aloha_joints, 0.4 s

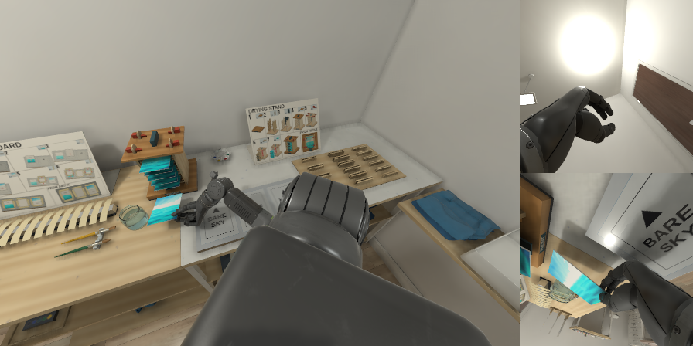R joints -1 14 11 104 52 -74 135, 465 -233 83, 76 64 -7, -11 2 -99, 0, tips 15 40 124, 24 53 125, 6 51 125, -10 43 56, -22 42 51. L joints -5 21 33 77 -12 51 30, 436 533 204, 98 18 0, -3 15 -99, 13, tips 15 -33 124, 24 -61 126, 6 -61 125, -10 -40 66, -22 -39 60. Torso joints 394. Base. Head -63 46. Camera 26 -71 668, 32 -62 -72, -89 -45 0
[-0.092, 0.364, 0.570, 1.343, -0.205, 0.896, 0.526, 0.14, 0.015, -0.033, 0.124, 0.024, -0.061, 0.126, 0.006, -0.061, 0.125, -0.010, -0.040, 0.066, -0.022, -0.039, 0.060, -0.012, 0.241, 0.199, 1.821, 0.912, -1.297, 2.351, 0.00, 0.015, 0.040, 0.124, 0.024, 0.053, 0.125, 0.006, 0.051, 0.125, -0.010, 0.043, 0.056, -0.022, 0.042, 0.051, 0.394, 0.000, 0.000, 0.000, -1.101, 0.800]

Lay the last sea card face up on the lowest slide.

[-0.092, 0.364, 0.570, 1.343, -0.205, 0.896, 0.526, 0.13, 0.015, -0.032, 0.124, 0.023, -0.061, 0.126, 0.006, -0.061, 0.125, -0.010, -0.040, 0.066, -0.021, -0.039, 0.060, 0.007, 0.251, 0.206, 1.795, 0.920, -1.299, 2.343, 0.00, 0.015, 0.052, 0.120, 0.023, 0.049, 0.123, 0.006, 0.045, 0.122, -0.011, 0.042, 0.056, -0.022, 0.042, 0.051, 0.394, 0.000, 0.000, 0.000, -1.100, 0.800]
